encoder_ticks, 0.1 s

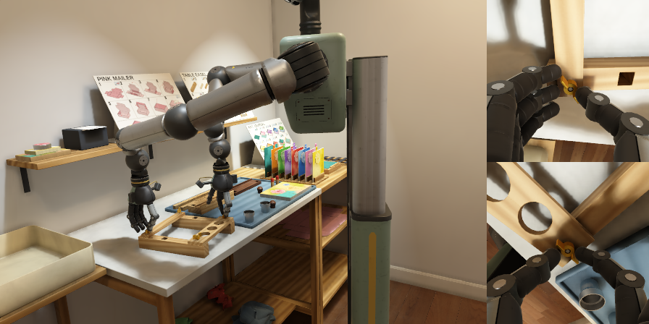R joints 91 15 -128 113 -55 -13 -121, 380 -73 81, 0 0 -100, 58 -82 0, 14, tips 0 -17 144, 23 103 129, 0 15 147, -23 101 130. L joints 69 5 -80 42 -79 -20 102, 623 71 79, -1 -1 -100, -94 35 0, 15, tips 0 17 145, 23 -16 146, 0 -16 147, -23 -15 147. Torso joints 856. Base. Camera 48 1250 560, 18 -96 -21, -98 -17 -6
3081,2215,597,3332,1425,1897,668,14,0,-17,144,23,103,129,0,15,147,-23,101,130,2828,2105,1143,2522,1151,1823,3211,15,0,17,145,23,-16,146,0,-16,147,-23,-15,147,856,0,0,2048

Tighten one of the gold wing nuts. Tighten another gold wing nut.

3057,2227,620,3323,1403,1885,824,14,0,-17,144,23,103,129,0,16,146,-23,103,129,2836,2110,1108,2537,1167,1847,3058,15,0,17,144,23,-16,147,0,-16,147,-23,-16,147,857,0,0,2048
